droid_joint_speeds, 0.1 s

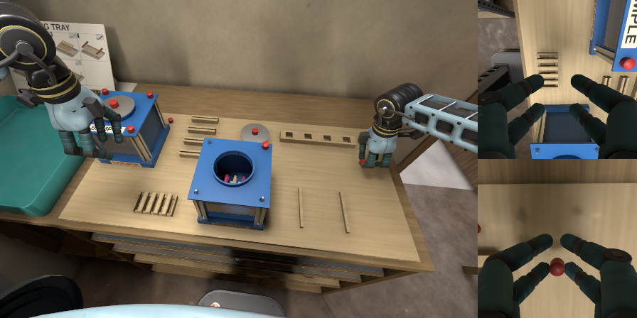R joints 89 45 -109 75 -96 76 32, 552 -335 925, 1 -20 -98, -100 -1 0, 7, tips 18 -12 130, 19 11 130, -19 15 131, -19 -16 131. L joints 118 82 -106 123 -80 98 41, 380 326 1105, 1 0 -100, 100 -1 1, 27, tips 19 22 131, 19 -22 131, -19 -22 131, -19 22 131. Torso joints 767. Base. Head 7 54. Camera 127 9 1457, 58 7 -81, 13 -99 0

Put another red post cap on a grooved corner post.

[0.34, 0.05, -0.07, 0.97, 0.07, 0.27, 0.83, 0.88, 0.000, 0.000, 0.000, 0.000, 0.000, 0.000, 0.000, 0.000, 0.000, 0.000, 0.000, 0.000, 0.00, -0.01, 0.00, -0.01, 0.00, 0.00, 0.00, 0.75, 0.000, 0.000, 0.000, 0.000, 0.000, 0.000, 0.000, 0.000, 0.000, 0.000, 0.000, 0.000, -0.002, 0.000, 0.000, 0.00, 0.00, 0.00]
